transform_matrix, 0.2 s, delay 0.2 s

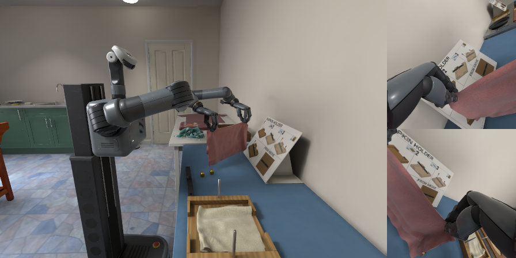R 506 128 245, 20 -19 -96, 87 -43 26, 0, tips 17 32 123, 23 46 123, 6 47 125, -13 48 121. L 721 347 245, 20 -20 -96, -75 59 -28, 0, tips 15 -35 125, 24 -48 124, 6 -50 126, -13 -48 121. Base. Camera 460 -875 502, -6 97 -25, 100 6 0
right matrix: 0.460 0.865 0.200 0.506 0.884 -0.427 -0.190 0.128 -0.079 0.264 -0.961 0.245; gripper: 0.000; thumb: 0.017 0.032 0.123; index: 0.023 0.046 0.123; middle: 0.006 0.047 0.125; ring: -0.013 0.048 0.121
left matrix: -0.624 -0.755 0.202 0.721 -0.781 0.593 -0.198 0.347 0.030 -0.281 -0.959 0.245; gripper: 0.000; thumb: 0.015 -0.035 0.125; index: 0.024 -0.048 0.124; middle: 0.006 -0.050 0.126; ring: -0.013 -0.048 0.121
base: 0.000 0.000 0.000

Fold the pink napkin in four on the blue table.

right matrix: 0.454 0.869 0.197 0.505 0.887 -0.420 -0.190 0.128 -0.083 0.261 -0.962 0.245; thumb: 0.021 0.061 0.111; index: 0.022 0.029 0.115; middle: 0.006 0.038 0.119
left matrix: -0.621 -0.757 0.204 0.722 -0.784 0.590 -0.193 0.349 0.026 -0.280 -0.960 0.245; thumb: 0.021 -0.073 0.107; index: 0.022 -0.030 0.115; middle: 0.006 -0.038 0.119
